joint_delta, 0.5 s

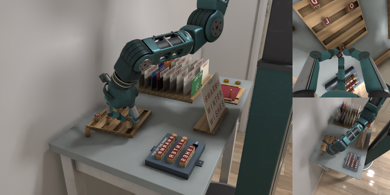R joints -76 12 76 -31 -73 -152, 246 313 64, 11 -39 -91, -71 -68 20, 16, tips 0 -18 152, 12 7 151, -15 8 151. Torso joints 825. Base. Camera -238 854 472, 55 -72 -43, -80 -60 -1

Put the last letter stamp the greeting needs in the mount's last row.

R379466588480372595496t500501499i499499499m501499499 B500500500
